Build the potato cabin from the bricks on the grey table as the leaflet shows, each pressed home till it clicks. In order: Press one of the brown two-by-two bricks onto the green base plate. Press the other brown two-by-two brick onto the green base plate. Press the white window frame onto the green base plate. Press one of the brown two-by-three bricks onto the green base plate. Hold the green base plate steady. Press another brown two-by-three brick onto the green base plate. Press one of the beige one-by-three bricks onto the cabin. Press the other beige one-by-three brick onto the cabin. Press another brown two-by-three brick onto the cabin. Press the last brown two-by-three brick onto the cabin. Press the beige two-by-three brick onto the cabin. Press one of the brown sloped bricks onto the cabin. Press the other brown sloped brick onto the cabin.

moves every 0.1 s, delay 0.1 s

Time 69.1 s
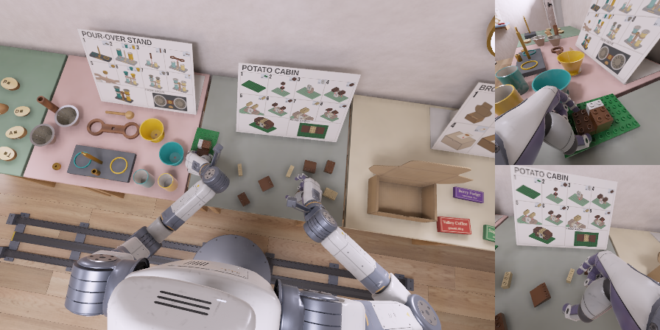C575 R541740296459589521546500589040t515509624i515584625m506544574r490540566l478539559e606698203 L457765335511586550596502474028t517483624i515426625m507455563r490457556l478458550e416736248

L519501501498504498500
L513503500499503499500
L507506500
L502505500
L500503500
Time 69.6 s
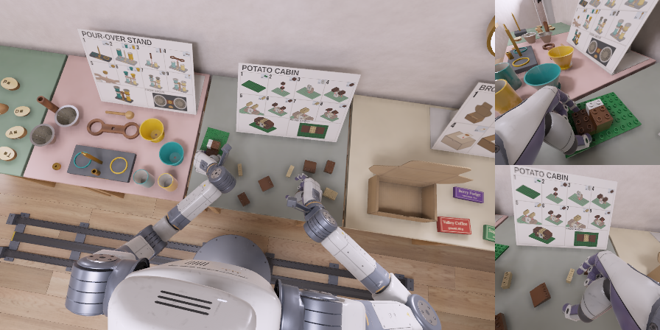C575 R541740296459589521546500589040t515509624i515584625m506544574r490540566l478539559e606698203 L464767335515586548595500469028t517483624i515426625m507455563r490457556l478458550e420736249

hold
hold
L500504500t501471493i503527492m500501501r500500501l500501501
L500506499t503457485i506540484e497500502
L499509499t504454482i507542481
L499511499i507543481
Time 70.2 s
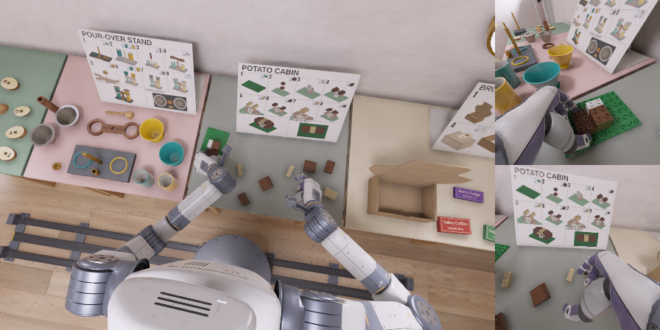C575 R541740296459589521546500589040t515509624i515584625m506544574r490540566l478539559e606698203 L464768335516586549595501468026t518482624i515427625m507455563r490457557l478459551e419736249

L499513499498500500500m500499499r500500499
L499515499t502456483
L498516500
L498516499
hold
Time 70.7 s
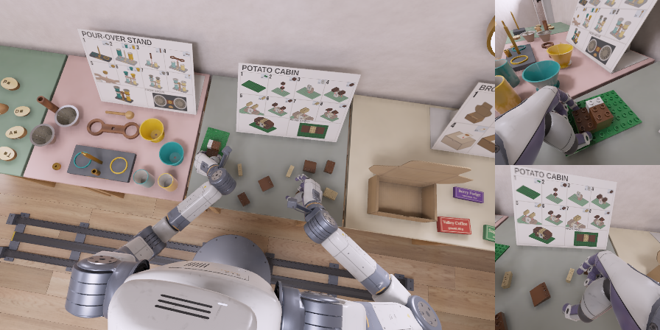C575 R541740296459589521546500589040t515509624i515584625m506544574r490540566l478539559e606698203 L464768335516585550595500468026t520481624i517426625m507455563r490457556l478459551e419736249

hold
R503506502498504498500t499496500i500504500 L498510500
R507513502496508495500 L499505501t500466489i503535488
R513522501493514492500t500497500 L499503501t500488498i501513498
R518528500491518490500 L499502501t501501500i501499500
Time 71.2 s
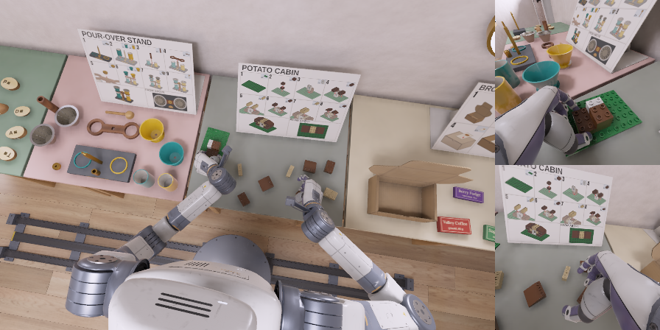C575 R544745296466592521555501583045t515506624i515588625m506544574r490540566l478539559e603703203 L464768335516586548595500468027t519482624i516426625m507455563r490457556l478459551e419736249

R519531499490521488500 Lt501502500i501496500
R518530499490520488500 Lt500503499i500494500
R514524499492515491500 L500501501t498509500i499489501m500501505r500500503l500500501
R510516500495510494500e488511509 L500498501t496508500i498489500m500502507r500501504l501502506
R505508499498506496500 L500490500t496504500i498491500m500502507r500502507l501502505
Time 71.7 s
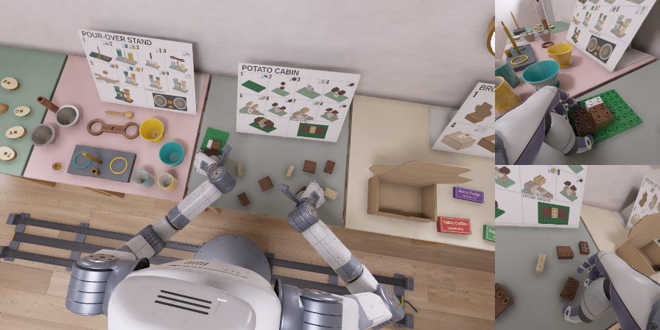C575 R553758295487598514577501564045t515506624i515588625m506544574r490540566l478539559e593715207 L464768335516587547595500468041t518491624i516415626m507456567r490458558l478459553e419736249

L500481500i499499500m500500506r500501504l500501502
L500469500i500503500m500500505r499499503l500500502
L497459499500502500500i500504500r500500502e496498509
L484457494500510500500r500500502e472497504
L467464488500520500500l501500502e444494493
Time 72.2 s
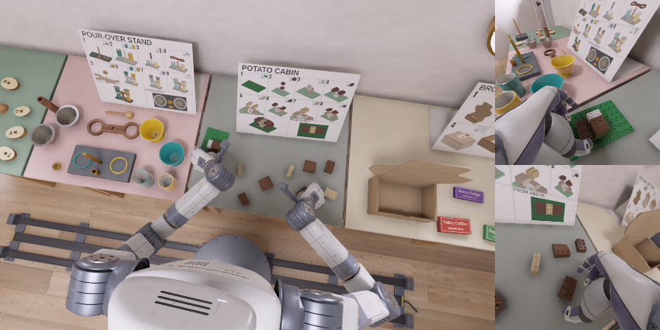C575 R554759295489598514579500562045t515506624i515588625m506544574r490540566l478539559e592716208 L462752334518587547593500463040t515491624i515415625m507457574r490459564l478461558e415735251

L453476482500528500500r500501501e419486480
L447484480500532500500r500501501e403472473
L447489479500534500500r500501501l500500501e397455470
L449490480500533500500e402441467
L452491481500532500500r500500501e417433463
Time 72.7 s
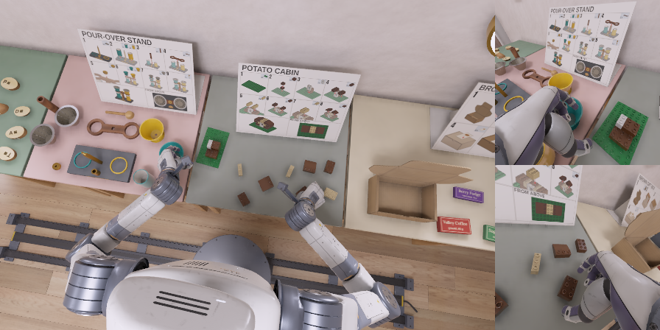C575 R553759295489598514579500562045t515506624i515588625m506544574r490540566l478539559e592716208 L437743324539587530561500420040t515491624i515416625m507457574r490460565l479461559e369718238

L454491482500530500500e431424465
L459491484500526500500e443418478
L468493488500521500500e458425490
L474495491500518499500e473438494
L477496492499516499500e482449494
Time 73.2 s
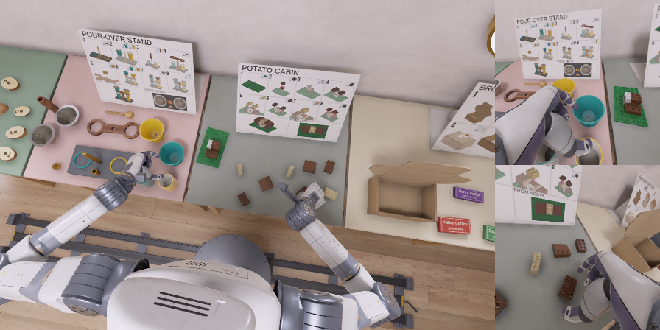C575 R553759295489598514579500562045t515506624i515588625m506544574r490540566l478539559e592716208 L419739315549587511521500402040t515491624i515416625m507457574r490460566l479461560e343681228

L477496491499515500500e488456495
L478496491500514500500e493465495
L479496492500514500500e496477490
L479496493500513500500e500492485
L480496493500512500500e502501482
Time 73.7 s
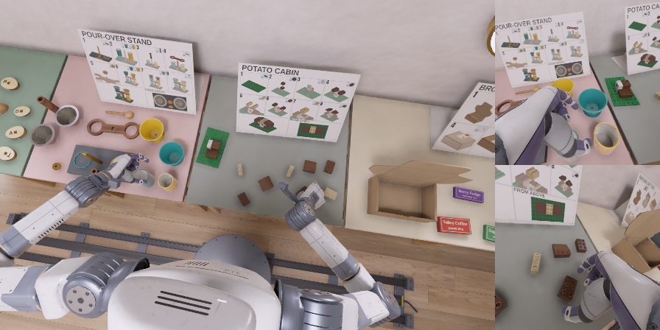C575 R554759295489598514579500562045t515506624i515588625m506544574r490540566l478539559e592716208 L408737311550587498496499400040t515491624i515416625m507457574r490460566l479461560e340666223

L483496493500511500500e503506484
L489497495500509500500e502506489
hold
hold
hold
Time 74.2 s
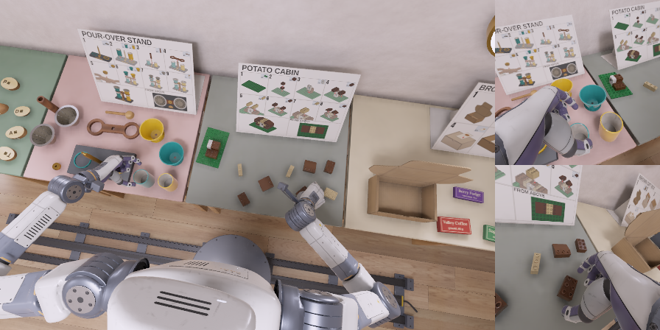C575 R553759295489598514579500562045t515506624i515588625m506544574r490540566l478539559e592716208 L403736308549587492484500401040t515491624i515416625m507457574r490460566l479461560e341668218

hold
R500500500
R502505502
R505511504500499500500t500502500i500499500
R505516505t500506500i500494500m500500499r500500499
R504519504m500499500r501500500
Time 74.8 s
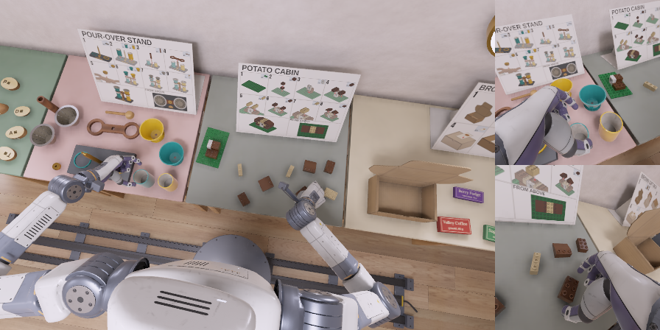C575 R555763296489598514578500563043t515507624i515587625m506544574r490540566l478539559e592716207 L403736308549587492484500401040t515491624i515416625m507457574r490460566l479461560e340668219

R502517502t500505500i500494500m500500501r501500500
R501513500500500500500t500504500i500495500m500500501r500500501
R500507500t500504500i500495500r499500500
Rt500504500i500495500
Rt500503500i500495500
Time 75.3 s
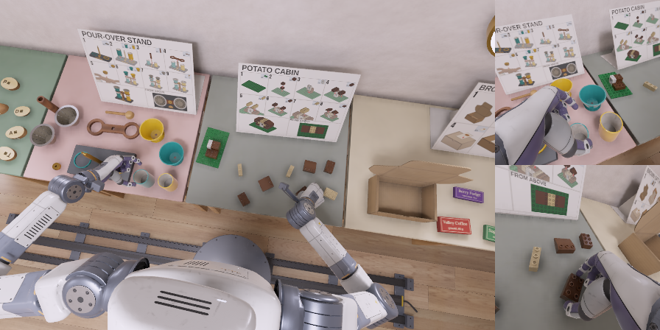C575 R555768297489598514578500563030t515515624i515577625m506543575r490540566l478540559e591717207 L403736308549587492484500401040t515491624i515416625m507457574r490460566l479461560e340668219

Rt500504500i500495500
Ri500499500
R500499500t501505500i501496500m500500499
R500492500t501510499i501489499m500500497r500500497l501500498
R498484501500499500500t501515498i502484497
R488480508500491500500m500500497r500500497l501500497e506496512
R476480517500482500500t501517497i502483496m500500497r500500497e505496521
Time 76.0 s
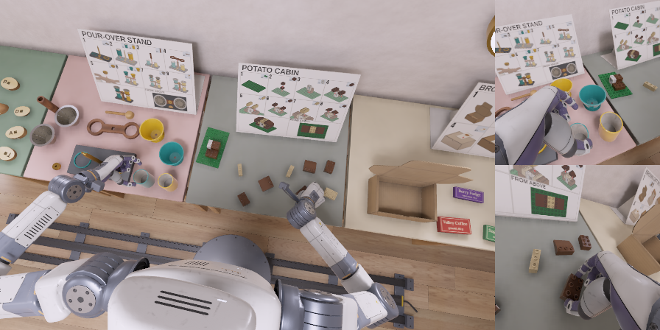C575 R555764297489598513577500564027t515517624i515574625m506543572r490540564l479540557e592716209 L403736308549587492484500401040t515491624i515416625m507457574r490460566l479461560e340668219

R465486526499473500500t501518497m500500497l501500498
R457491531500468500500i501484497m500500497r500500497l500500498
R453494533500465500500m500500497l500500498
R452494533500465501500m500500497r500501497l500500498
R453493533500465501500
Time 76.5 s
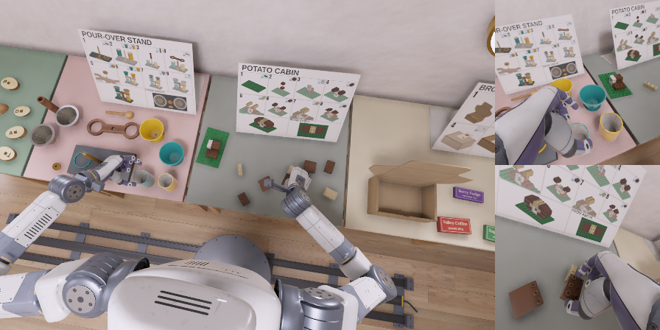C575 R535758311484599506536500593027t515517624i515574625m506544567r490540560l479540554e590716226 L403736308549587492484500401040t515491624i515416625m507457574r490460566l479461560e340668219

R453494532500465501500t501517497m500500497r500501497l500501498e492494545
R452494533500465501500e490491549
R452494534500465501500
R453493533500465501500m500501498r500501499l500501499
R452493533500465501500
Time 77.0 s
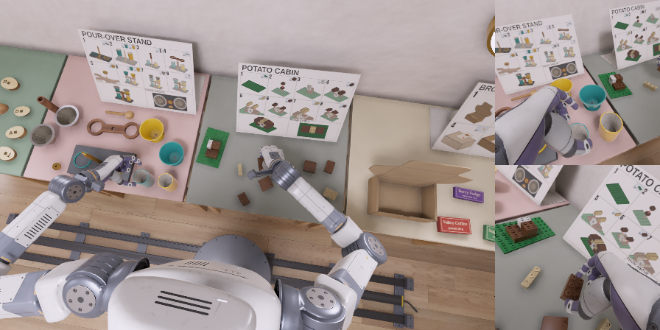C575 R510755327484598495475501597027t515517624i515574625m506544564r490541557l478541552e583712250 L403736308549587492484500401040t515491624i515416625m507457574r490460566l479461560e340668219

R453494533500466500500
R452494534500465500500m500501500r500502499
R452494533500465501500
R452494533500466501500
R457496528501470501500
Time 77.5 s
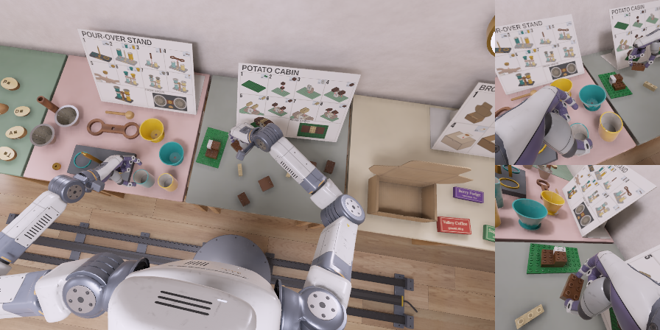C575 R486752343489598485424501565028t515517624i515574625m506545563r490543556l478542551e562703276 L403736308549587492484500401040t515491624i515416625m507457574r490460566l479461560e340668219

R461498526501473501500
R468505521501477500500
R478520514501484500500e447480518
R489532507501491500500e461486510
R498530504e474493504
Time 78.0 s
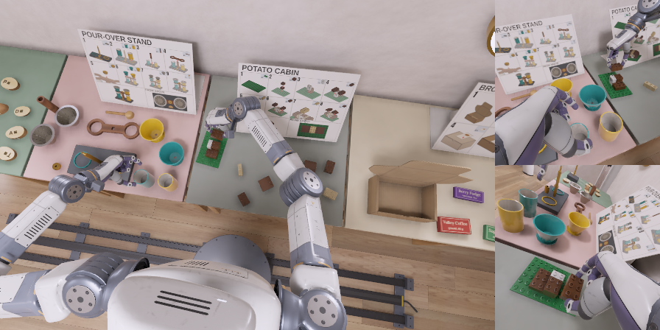C575 R470756353495598483405500530028t515517624i515574625m506545563r490543556l478542551e533693288 L403736308549587492484500401040t515491624i515416625m507457574r490460566l479461560e340668219

R501520501e486499501
R502510500
hold
hold
R499502499
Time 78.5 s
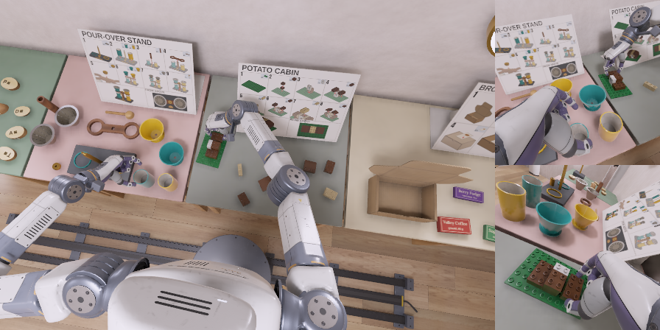C575 R470763354495598483404500528028t515517624i515574625m506545563r490543556l478542551e529692288 L403736308549587492484500401040t515491624i515416625m507457574r490460566l479461560e340668219

R498503497500499500500
R497504496
R498503497e501498501
R499503498e501496503
R500503500e499497502
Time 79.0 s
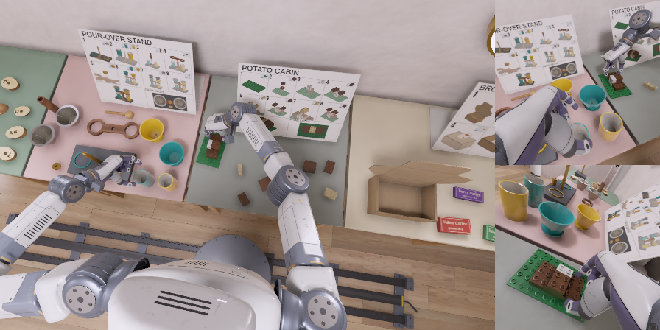C575 R469765352495598483404500528028t515517624i515574625m506545563r490543556l478542551e530692288 L403736308549587492484500401040t515491624i515416625m507457574r490460566l479461560e340668219

R500503501e497499501
R500503500e497499501
R500502500
R500503500
hold
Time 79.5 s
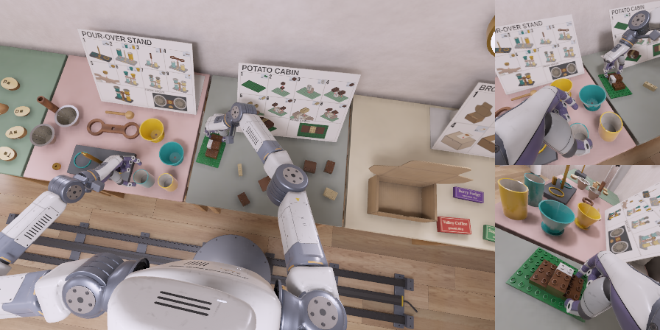C575 R469766353495598483404500528028t515517624i515574625m506545563r490543556l478542551e528691288 L403736308549587492484500401040t515491624i515416625m507457574r490460566l479461560e340668219

hold
R500505499t500521496i503479495
R500508499t502535489i505466488m500499501r500499501l501500501
R500511499t504544483i507458481
R501512499t504545483r499500500
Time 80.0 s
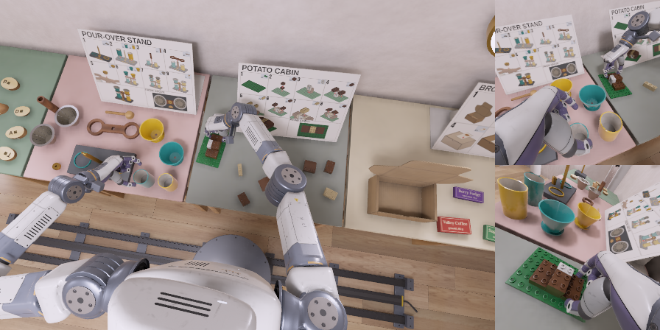C575 R469766353495599484404500528026t515517624i514573625m506545564r490542557l478541552e526691288 L403736308549587492484500401040t515491624i515416625m507457574r490460566l479461560e340668219

R501514499t504546483i508458482m500500499l500500499
R501515498t504545483m500501499
R502514497t504545483
R503514497
R503514497
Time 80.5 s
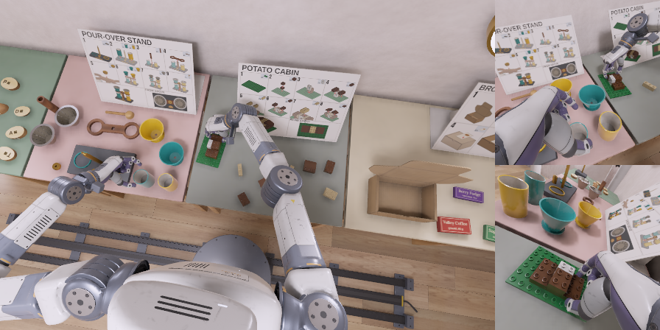C575 R469767353495599484404500528026t515519624i514574625m506545563r489543556l478541551e525691288 L403736308549587492484500401040t515491624i515416625m507457574r490460566l479461560e340668219

R503514497
hold
hold
R501509498 Lt500504500i500496500
R500504499t503534490i505465489
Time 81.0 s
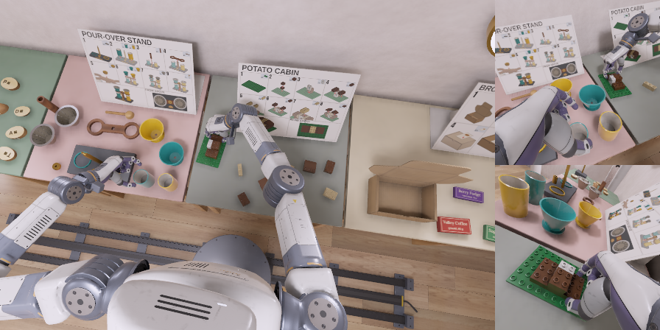C575 R469767353495599484404500527026t515519624i514575625m506545563r489543556l478541551e526692288 L403736308549587492484500401041t515492624i515415625m507457574r490460566l479461560e340668219

R499503500t501512498i502488498
R499501500t500499500i500501500
R500501500500500500500t500498500i500504500
Rt500496499i500505500 L500500500
Rt500491499i501510500m500499505r500498503l500499504 L503497500
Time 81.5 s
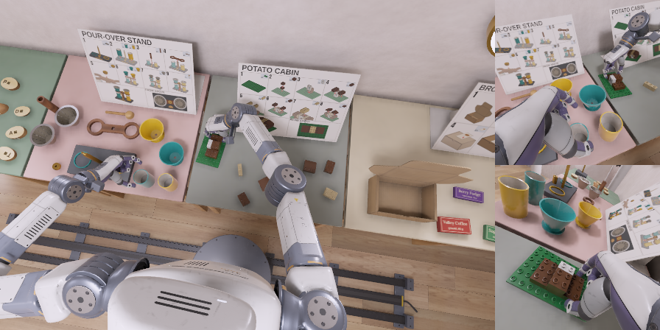C575 R469767353495599483404500527031t515516624i514578625m506545563r489543556l478541551e527692288 L403736308549587492484500401045t515495624i515412625m507457574r490460566l479461560e340668219

R499498500t500492500i501507500m500498507r500498506l500499503 L509494501500499500500e501506499
R500491500t500496501i501503501m500498507r500499504l501498506 L522499502500498501500e501511507
R501484499m500500506r500500502l501500503 L534507503500497502500e502518516
R504480496499503501500i500499500m500500505r500500502l500500503 L540511504500497502500e502516526
R508479491499507502500l500500502 L540511505501497502500e504519528
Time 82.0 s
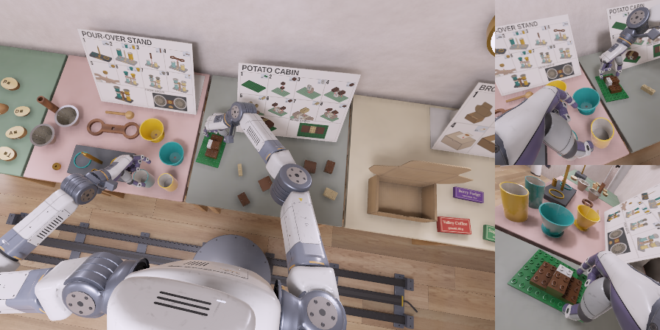C575 R469762352495598483404500529040t515509624i515584626m506543572r490541561l478540557e535692289 L415737309548588493488499401046t515495624i515412625m507457574r490460566l479461560e341674224

R512480487499510502500r500500502 L538511504501496502500e508529522
R517485477498515503500r500500502 L538512503500496502500e517548513
R522489469497520505500r500500502l501500501e566499483 L540512503500496502500e526560508
R527491462496524506500r500500502 L544512504500497502500
R530490459495527507500l501500501 L549513505501496502500
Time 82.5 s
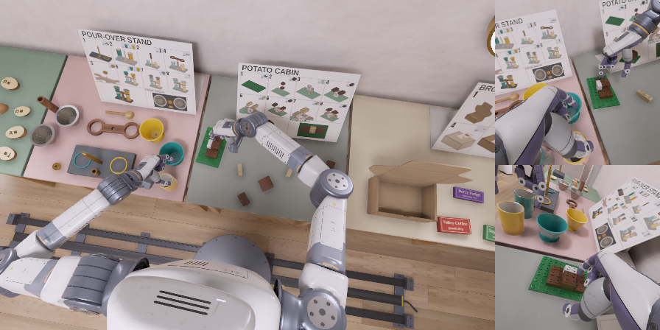C575 R479754340484597483417496555039t515509624i515584625m506543574r490541565l479540559e566691282 L435743312545589497494499400046t515495624i515412625m507457574r490460566l479461560e351698232

R531490454495529508500r500499501 L553515505501496503500
R532491451494531508500 L556516505500495503500
R532490449494532508500 L556516505500495503500
R532490451495532508500 L555516505500495503500
R533490451495532507500 L556517505500496503500
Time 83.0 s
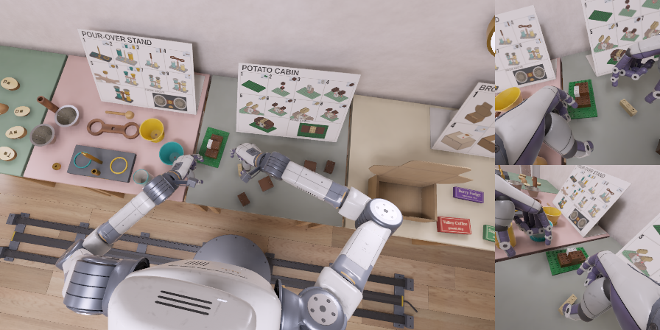C575 R495749316464593490458494591039t515509624i515584625m506543574r490540566l479539559e594695257 L463751315541591500502499400046t515495624i515412625m507457574r490460566l479461560e380726238

R533490452495532507500 L556516505500496503500
R532490455495530507500 L553515505501496503500e555519510
R528492459496527506500 L547513504501496502500e548513509
R522494467497522505500 L537511503500496502500
R515496477497515503500 L525508502e525505506
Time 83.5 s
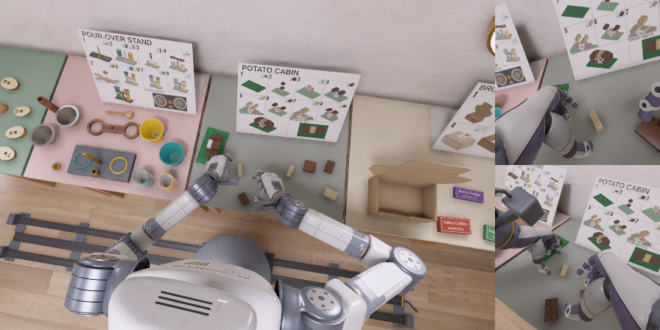C575 R510744295452587505507498600039t515509624i515584625m506543574r490540566l479539559e605699228 L488759317536593503509500400046t515495624i515412625m507457574r490460566l479461560e407735243

R509498486498509502500 L516505502e512501509
R504499495499505501500 L507503502e503499507
L502501501500499500500e500499503
R499500500
hold
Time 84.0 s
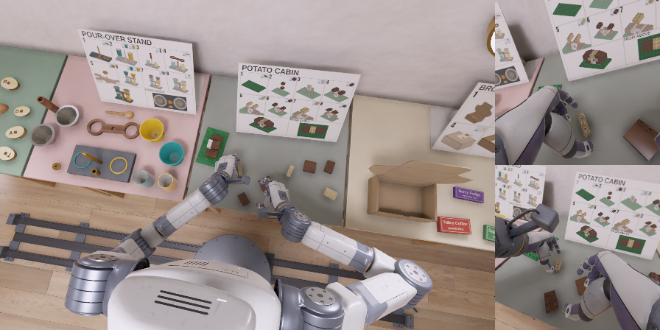C575 R512743291451587508516500599039t515509624i515584625m506543574r490540566l479539559e606699224 L493760318536593504511500401046t515495624i515412625m507457574r490460566l479461560e410736246

hold
hold
L499505504
L499511507t500495500i500504500
L499517507t500493500i500505500r500500499
L500519505500499500500r499500500
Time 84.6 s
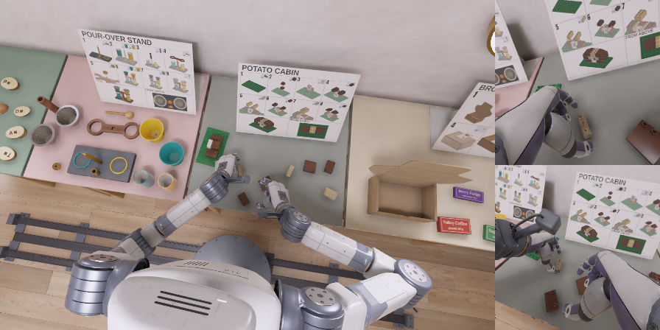C575 R512743291451587508516500599039t515509624i515584625m506543574r490540566l479539559e606699224 L492764320536593504511500401040t515491624i515415625m507457574r490460566l479461560e410735246

L499518503t500495500i500505500r499500500
L500513501t500496500i500505500r500500501
L500507500t500496500i500505500
Li500505500
Lt500497500i500505500
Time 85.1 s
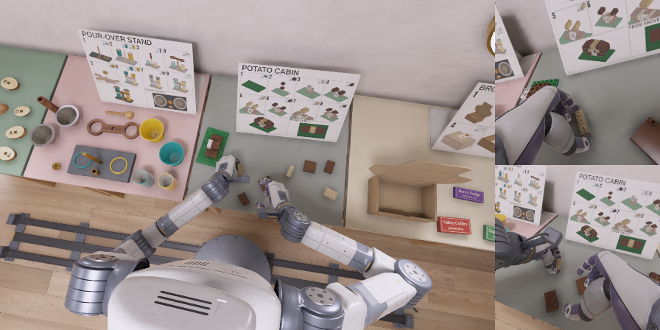C575 R512743291451587508516500599039t515509624i515584625m506543574r490540566l479539559e606699224 L492769321536593504512500401030t515485624i515422625m507457574r490460567l478461560e411736245

Lt500497500i500505500
Lt500501500i500501500
L500499500t500495500i500505499r500500499l500500499
L500492500t501488499i501511498m500500497r500500497l500500497
L499484501500499500500t501483497i502515497l501500497
L496476505500494500500m500500497r500500497e501499509
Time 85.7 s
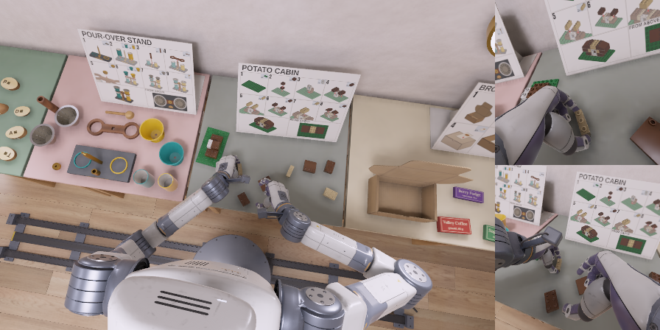C575 R512743291451587508516500599039t515509624i515584625m506543574r490540566l479539559e606699224 L492767321536593504512500401027t515483624i515425625m507456572r490460565l478461558e411736246

L491473511500488500500t501483497i502516497m500500497r500500497l501499498e501497516
L484479519500479500500m500500497r500500497l501499498e504496521
L479487526500471500500t501484498m500500497r500500497l500500498e505493527
L477492529500467500500m500500497r500500497l500500498e511493526
L477493530500467501500e520496519
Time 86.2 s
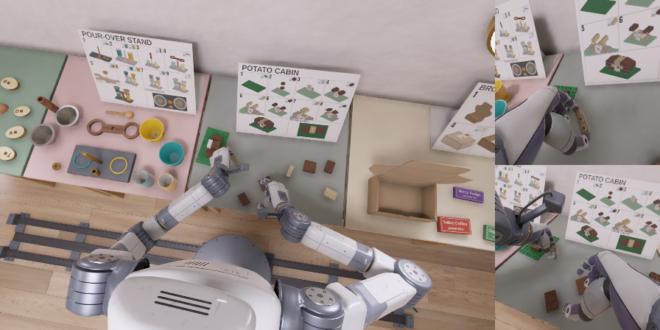C575 R512743291451587508516500599039t515509624i515584625m506543574r490540566l479539559e606699224 L485757330533593516544500410027t515482624i516425625m507456568r490460561l479460555e413733256

L478493529500467501500t501484497m500500497r500499497l500499498e529498513
L478493529500466500500e532497514
L478493529500466500500
L478495528500468500500m500499498r500499499l500499498
L482502524500474501500
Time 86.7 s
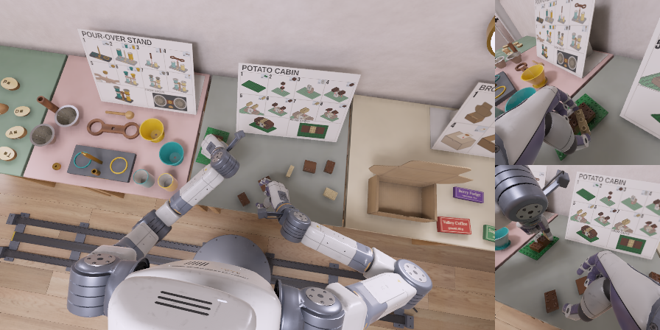C575 R512743291451587508516500599039t515509624i515584625m506543574r490540566l479539559e606699224 L473754345519593531587499450027t515482624i516425625m507456564r490459557l478459552e428731264

L487511518500481501500
L493516510500489501500r499499499
L497515503500496500500
L499510500
hold
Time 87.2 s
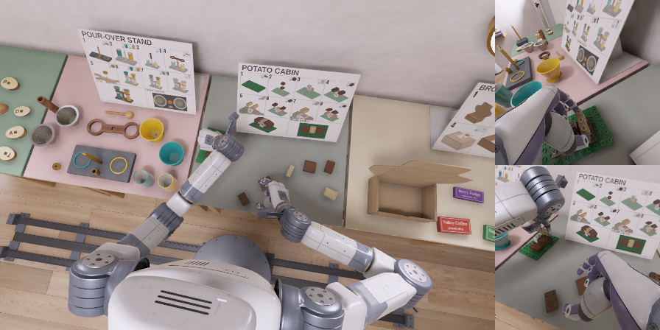C575 R512743291451587508516500599039t515509624i515584625m506543574r490540566l479539559e606699224 L468759352510593534596500472027t515482624i516425625m507455563r490458556l478458551e433730266

L500501500
hold
hold
L501501497500499500500
L501503495
L502504494
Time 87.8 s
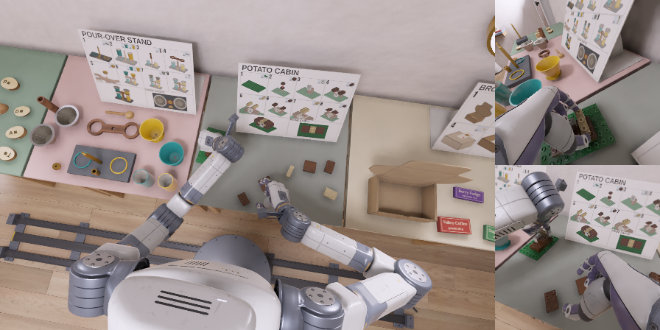C575 R512743291451587508516500599039t515509624i515584625m506543574r490540566l479539559e606699224 L468760351510593535596500473027t515482624i516425625m507455563r490458556l478458551e433730265

L502504494499499499500
L501503496
L500503499
L500503500
L500503500
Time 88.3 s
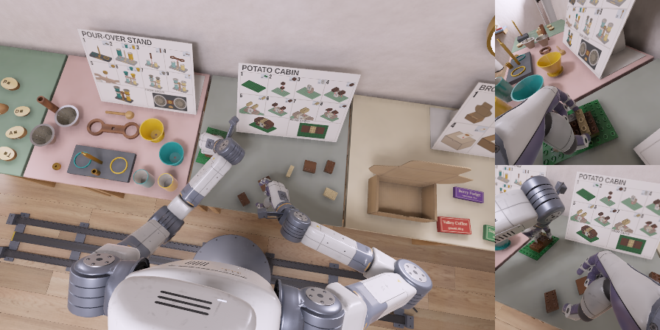C575 R512743291451587508516500599039t515509624i515584625m506543574r490540566l479539559e606699224 L468762349510594534596499473027t515482624i516425625m507455563r490458556l478458551e434730264

L500503500
L500503500
hold
hold
L500505500t502476494i502524494r500499500
L500508501t502472492i503528492
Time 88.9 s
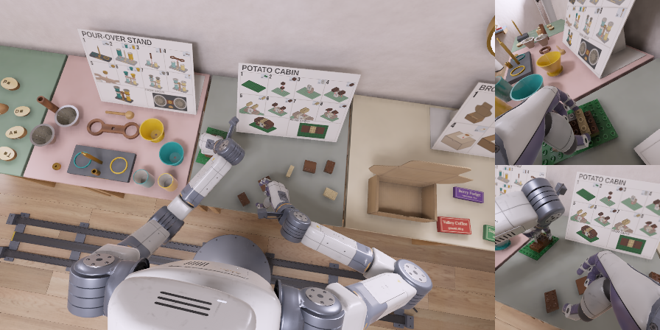C575 R512743291451587508516500599039t515509624i515584625m506543574r490540566l479539559e606699224 L468763349511593534596499473027t516482624i515425625m507455563r490458556l478458551e434730264

L500510501t502471492i503529492
L500509501e497500501
L500509501
hold
hold
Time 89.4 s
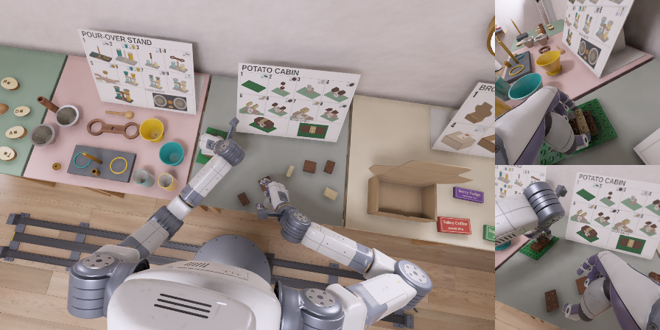C575 R512743291451587508516500599039t515509624i515584625m506543574r490540566l479539559e606699224 L468763349511593535596499473026t516481624i514425625m507455563r490457556l478458551e433730264

R508500503500502500500 L500506500
R516499503500504499500 L500503500t501479495i503522495
R528498504499507499500 L500502500t500493499i501508499
R536497504499510499500 L500502499t500501500i500499500
R545496505499513499500 L500502499500500500500t500503500i500497500
R550495505500514498500 Lt500504500i500495500
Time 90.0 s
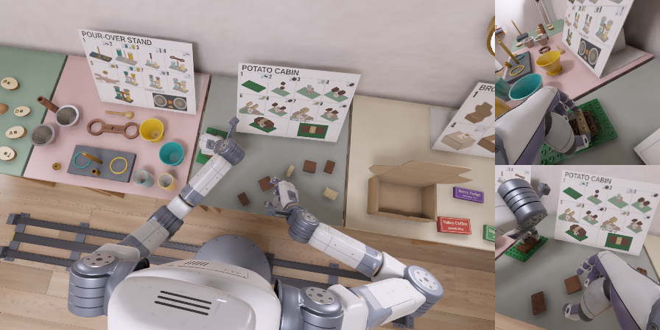C575 R524742293453587512527501596039t515509624i515584625m506543574r490540566l479539559e611690217 L468763349510593534596499473029t516483624i514424625m507455563r490457556l478458551e433730264

R548495505500513498500 L500500500t499508500i500492500m500501505r500502503l500502504
R539496504500511499500 L500497500t500506500i501494500m500502507r500501503l500501503
R528497503499508499500 L500491500t500503500i501497500m500501509r500502507l501502506
R519498502500505499500 L501485500500501500500t500504500i501496500r500500504l501500504
R509499502 L511482495501508500500t500505500i500496500m500499504r500500504l500500503
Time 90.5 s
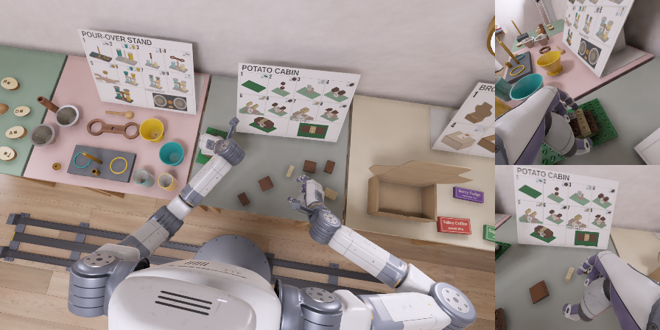C575 R544740295458588520545501589039t515509624i515584625m506543574r490540566l479539559e616678211 L468761349511593534596499473038t515490624i515416625m507457571r490459561l478460555e433730265

R503501500500501500500 L523484489502516499500r500500502l500500502
L535491484502525498500r500500502
L541498481503530498500e486504491
L545502479503533498500r500501501l501500501e484504493
L545502480503533497500r500501501e485503495
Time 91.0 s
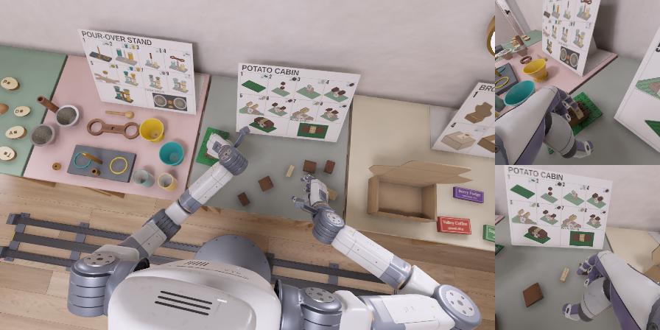C575 R546740295458588521546500589039t515509624i515584625m506543574r490540566l479539559e616677211 L484756342525592531580499440046t515495624i515412625m507456574r490459565l478460558e428732261

L547501480503534497500m500500501e487502498
L547501480503534497500r500500501e488499502
L546501480502533496500e490498506
L546501481501533496500e493496510
L547501482500533495500l500501501e496494514
